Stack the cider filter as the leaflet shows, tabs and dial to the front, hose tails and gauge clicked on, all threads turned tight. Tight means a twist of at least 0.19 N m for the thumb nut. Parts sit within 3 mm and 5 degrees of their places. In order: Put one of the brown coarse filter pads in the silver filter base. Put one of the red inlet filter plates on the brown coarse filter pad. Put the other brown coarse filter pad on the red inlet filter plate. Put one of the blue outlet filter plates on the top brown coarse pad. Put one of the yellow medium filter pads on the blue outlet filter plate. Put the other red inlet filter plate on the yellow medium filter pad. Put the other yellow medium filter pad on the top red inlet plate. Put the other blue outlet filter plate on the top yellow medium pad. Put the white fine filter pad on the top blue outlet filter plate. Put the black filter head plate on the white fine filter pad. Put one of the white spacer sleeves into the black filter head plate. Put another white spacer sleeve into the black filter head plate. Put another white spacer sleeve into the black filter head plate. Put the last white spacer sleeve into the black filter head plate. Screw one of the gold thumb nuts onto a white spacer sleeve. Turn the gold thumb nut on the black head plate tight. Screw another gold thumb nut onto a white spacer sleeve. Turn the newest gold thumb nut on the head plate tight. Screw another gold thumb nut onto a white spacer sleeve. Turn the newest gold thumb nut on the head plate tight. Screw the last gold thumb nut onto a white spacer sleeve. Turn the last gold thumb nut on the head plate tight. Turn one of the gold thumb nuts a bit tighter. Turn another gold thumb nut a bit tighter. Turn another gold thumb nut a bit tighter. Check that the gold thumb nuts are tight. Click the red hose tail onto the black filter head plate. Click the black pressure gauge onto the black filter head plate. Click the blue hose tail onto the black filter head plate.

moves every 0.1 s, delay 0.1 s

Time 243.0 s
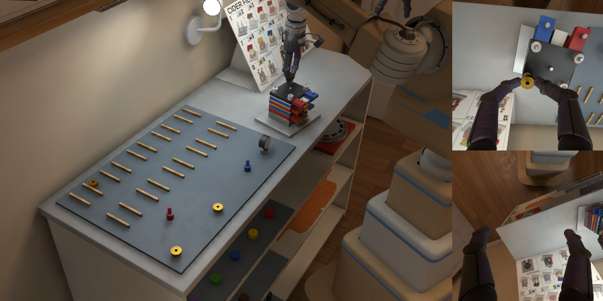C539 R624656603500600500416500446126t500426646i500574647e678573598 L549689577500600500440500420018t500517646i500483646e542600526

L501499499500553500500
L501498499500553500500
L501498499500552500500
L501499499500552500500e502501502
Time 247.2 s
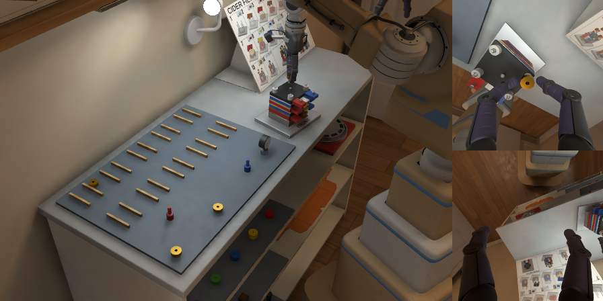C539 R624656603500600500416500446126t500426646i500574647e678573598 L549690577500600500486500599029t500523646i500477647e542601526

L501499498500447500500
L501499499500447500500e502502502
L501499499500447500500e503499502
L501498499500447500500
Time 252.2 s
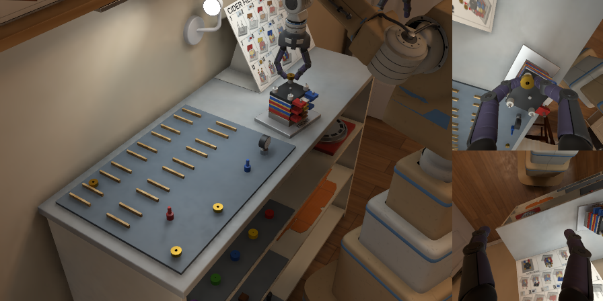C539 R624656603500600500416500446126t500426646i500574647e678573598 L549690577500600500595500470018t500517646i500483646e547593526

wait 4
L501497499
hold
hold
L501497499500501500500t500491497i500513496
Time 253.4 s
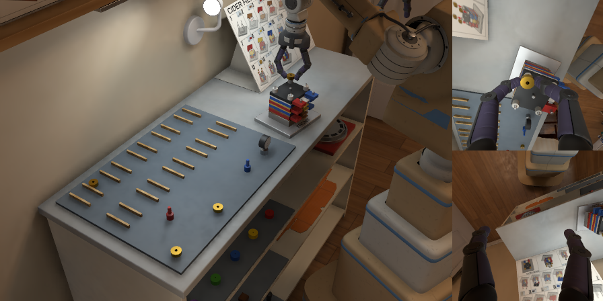C539 R624656603500600500416500446126t500426646i500574647e678573598 L549690577500600500595500467020t500519646i500482647e547593526

L501499498500457500500
L501500498500450500500
L501499499500449500500
L501498499500447500500t500501500
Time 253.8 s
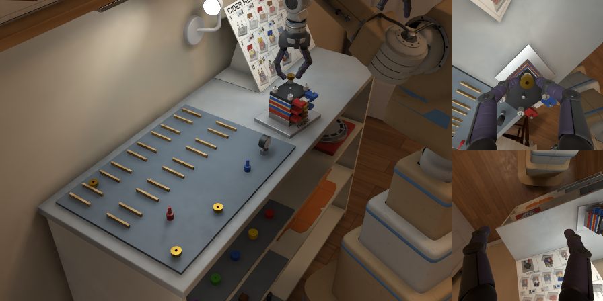C539 R624656603500600500416500446126t500426646i500574647e678573598 L550690577500600500598500521028t500522646i500478647e545596526

L500499498500447500500
L500499498500447501500
L501499499500448501500i500499500
L501499499500448500500e501507503
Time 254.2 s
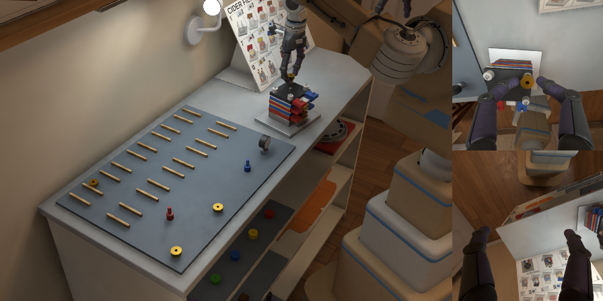C539 R624656603500600500416500446126t500426646i500574647e678573598 L549690577500600500552500585029t500523646i500478647e542600526

L501499498500447500500e501504502
L501498499500448500500e502501502
L501499499500447500500e503499502
L501499499500446500500
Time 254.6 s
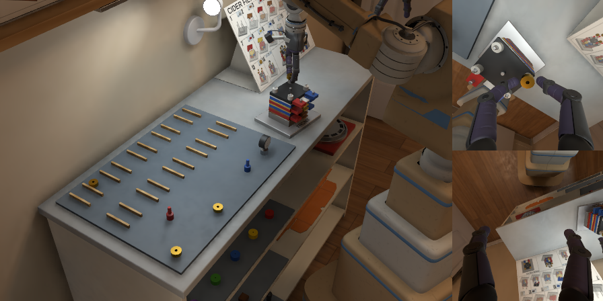C539 R624656603500600500416500446126t500426646i500574647e678573598 L549690577500600500478500598030t500523646i500477647e542602526

L501499498500446500500e501501501
L501499498500447500500
L501498499500447500500e502502502
L501499499500447500500e503500502
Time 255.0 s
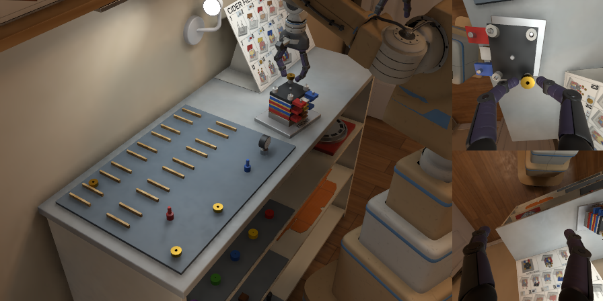C539 R624656603500600500416500446126t500426646i500574647e678573598 L549690577500600500415500552030t500523646i500477647e542602526

L501498499500447500500e503499502
L501498499500446500500e502501502
L501498499500447500500e502501502
L501499498500447500500e501502501
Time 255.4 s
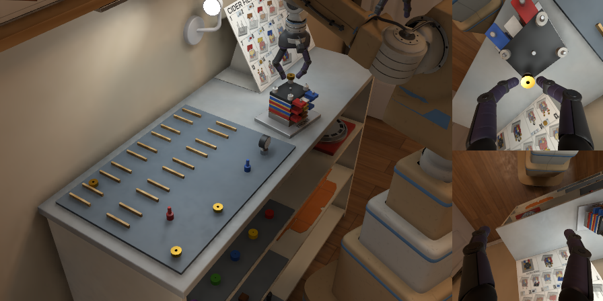C539 R624656603500600500416500446126t500426646i500574647e678573598 L549689577500600500403500475030t500523646i500477647e542602526

L501499498500447500500e502499501
L501499499501447500500
L501498499501451500500e501503502
L500499498500468500500
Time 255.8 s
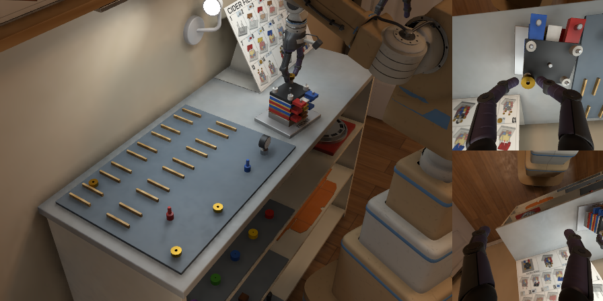C539 R624656603500600500416500446126t500426646i500574647e678573597 L550690577500600500449500414030t500523646i500477647e542602526

hold
L501499499
Lt500495500i500506500
hold
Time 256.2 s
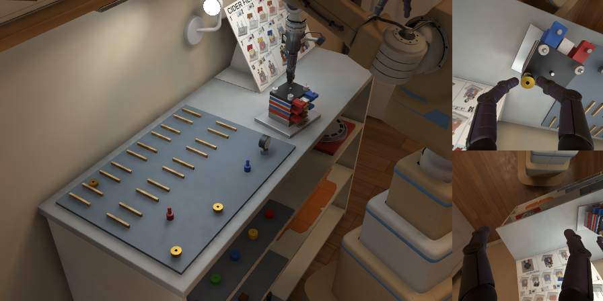C539 R624656603500600500416500446126t500426646i500574647e678573598 L549690577500600500476500403030t500523646i500477647e542602526

Lt500495500i500506500
Lt500499500i500506500
Lt500497499i500505498
Lt500492497i500511495
Lt500487495i500517492
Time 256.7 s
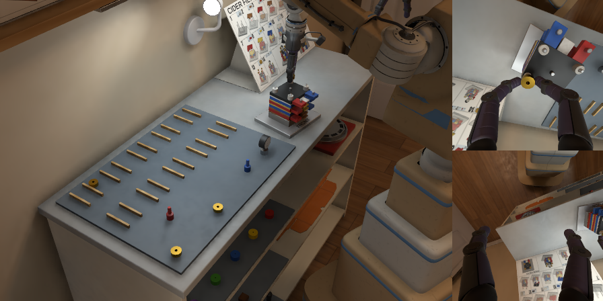C539 R624656603500600500416500446126t500426646i500574647e678573598 L549690577500600500475500403020t500520646i500482647e542602526

Lt500487495i500518493
hold
L501498499500505500500
L501498499500514500500
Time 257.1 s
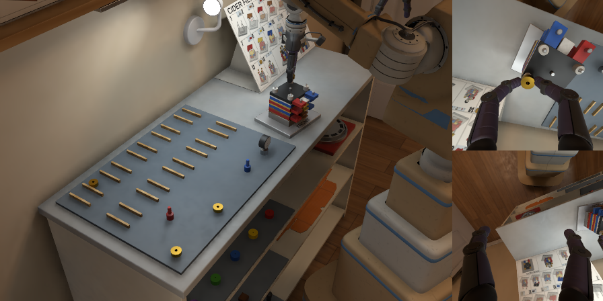C539 R624656603500600500416500446126t500426646i500574647e678573598 L549690577500600500474500403018t500518646i500483646e542602526

L501498499500530500500e504493501
L501498499500544500500
L501498499500550500500
L501498499500552500500
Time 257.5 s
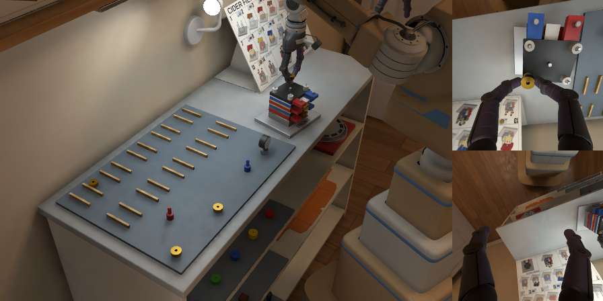C539 R624656603500600500416500446126t500426646i500574647e678573598 L549690577500600500431500428018t500518646i500484646e543599526

L501498499500552500500
L501498499500553500500
L501498499500552500500e502500501
L501498499500553500500
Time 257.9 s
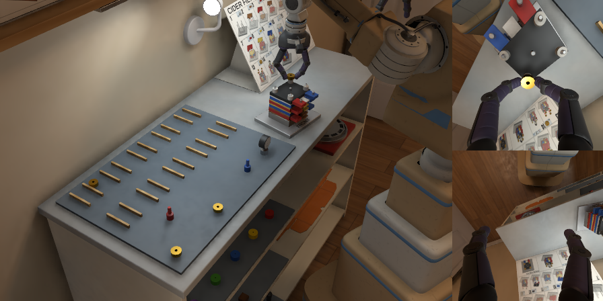C539 R624656603500600500416500446126t500426646i500574647e678573598 L549690577500600500400500498018t500518646i500484646e545596526

L501498499500552500500e501501501
L501498499501552500500e500502501
L501498499500553500500e500504501
L501498499500553500500
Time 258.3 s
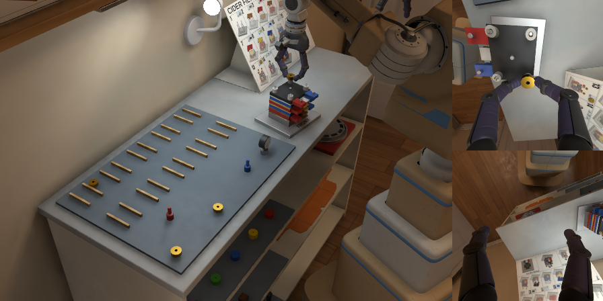C539 R624656603500600500416500446126t500426646i500574647e678573598 L549690577500600500428500569018t500518646i500483647e544596526

L501498499500552500500e502501502
L501498499500552500500e501503502
L501498499500552500500
L502498499501553500500e502501502
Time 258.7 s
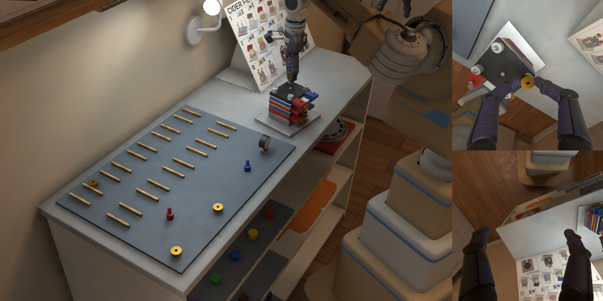C539 R624656603500600500416500446126t500426646i500574647e678573598 L549690577501600499498501600018t500518646i500483647e544596526

L502498499501552500500e499504501
L501498499500552500500
L501498499500553501500e503501503
L501498499501552501500e500504502
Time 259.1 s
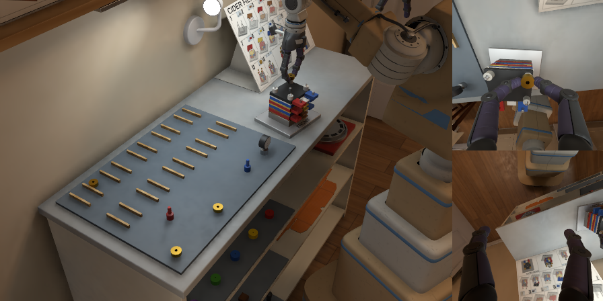C539 R624656603500600500416500446126t500426646i500574647e678573598 L549690577500600499569500572018t500518646i500483647e545596526

L501498499500552500500
L501498499500552500500
L501498499500553500500
L501498499500550500500
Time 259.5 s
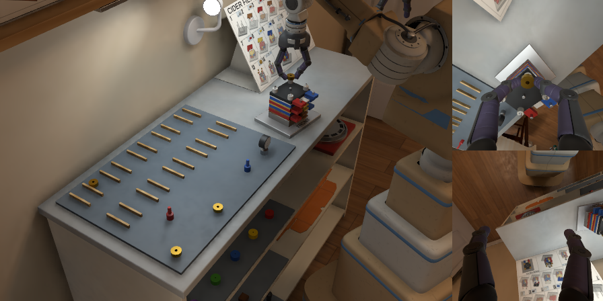C539 R624656603500600500416500446126t500426646i500574647e678573598 L549690577499600500600501503018t500517646i500483647e546594526

L501498499500531500500
hold
L501498499500502500500
hold
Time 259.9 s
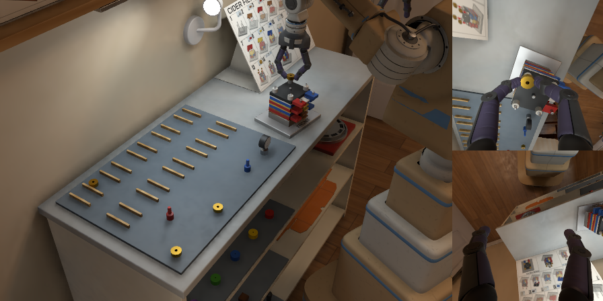C539 R624656603500600500416500446126t500426646i500574647e678573598 L549690577499600500594500466018t500517646i500483647e547592526

hold
Lt500492497i500514495
Lt500497499i500505498
Lt500501500i500499500
Lt500503500i500497500
L501498499t500505500i500495500
Lt500507500i500493500
Lt500504500i500495499
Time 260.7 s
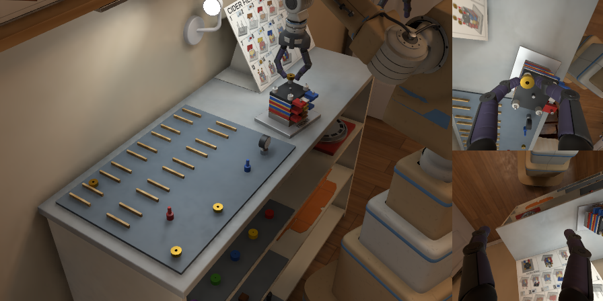C539 R624656603500600500416500446126t500426646i500574647e678573598 L550690577500600500594500465026t500522646i500479647e548592526

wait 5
Li500501500
L501499498
hold
hold
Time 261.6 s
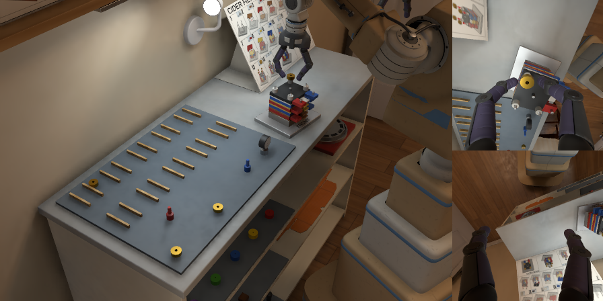C539 R624656603500600500416500446126t500426646i500574647e678573598 L550690577499600500594500465033t500525646i500476646e548592526

L500491499
L498483496500497500500t500501500i500499500
L491484484500485500500
L482489470500472500500
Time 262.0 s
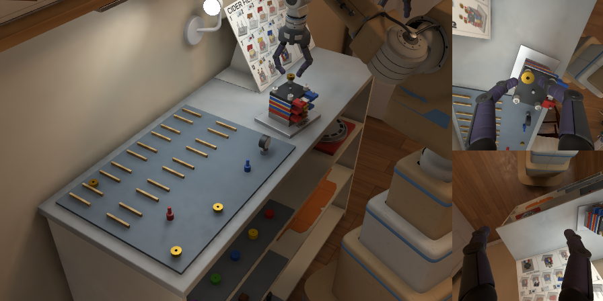C539 R624656603500600500416500446126t500426646i500574647e678573598 L548685574499600500597501475033t500525646i500475646e545589523

L475495460500462499500e462505467
L471498455500457499500e460511463
L472500455499455500500
L476501459499453500500
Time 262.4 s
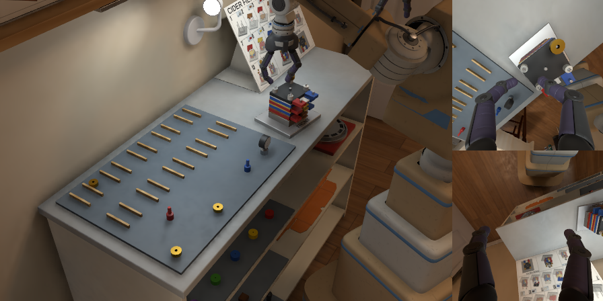C539 R624656603500600500416500446126t500426646i500574647e678573598 L537684558500600501596500527034t500526646i500475646e532590510

L483504466499450500500
L490508472499448500500
L495512477499449500500
L498514481500450500500
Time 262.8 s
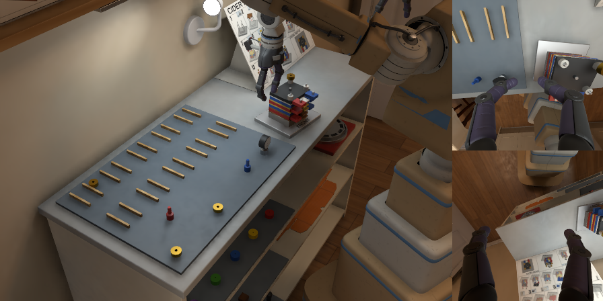C539 R624656603500600500416500446126t500426646i500574647e678573598 L530687544500600500551500586034t500526646i500475646e522594496

L500516483500450500500
L502517484499449500500e494513493
L503516486499450500500
L503514488500453501500
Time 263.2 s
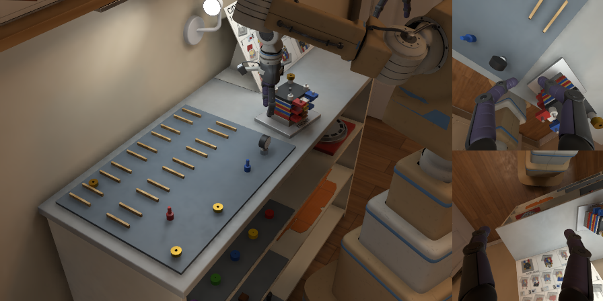C539 R624656602500600500416500446126t500426646i500574647e678573598 L530695537500600500478500598034t500526646i500475646e518601491

L502510490500465501500
L502505493500477500500
L502502497500489500500
L502500499500497500500
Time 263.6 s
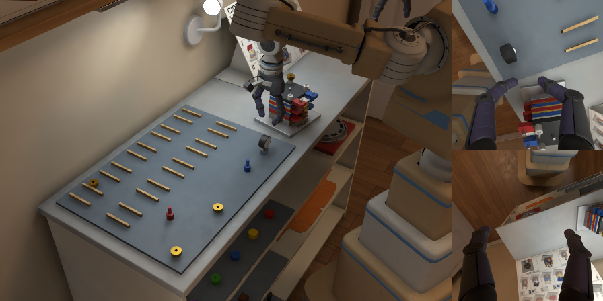C539 R624656603500600500416500446126t500426646i500574647e678573598 L530699534500600500436500577034t500526646i500475646e517605488

hold
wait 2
L501498500
B499501500
B496507500
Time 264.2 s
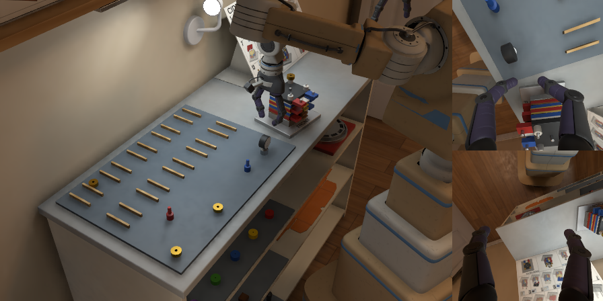C539 R624656603500600500416500446126t500426646i500574647e678573597 L530699534500600500436500577034t500526646i500475646e516606488

B492514500
B487522500
B483529500
B479535500
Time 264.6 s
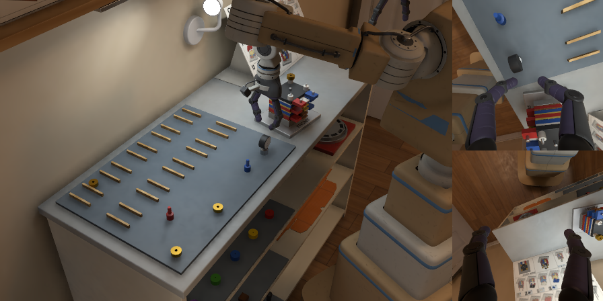C539 R621656595500600500416500446126t500426646i500574647e676573592 L527699526500600500436500577034t500526646i500475646e514606482

B476540500
B474545500
B472547500
B471548500
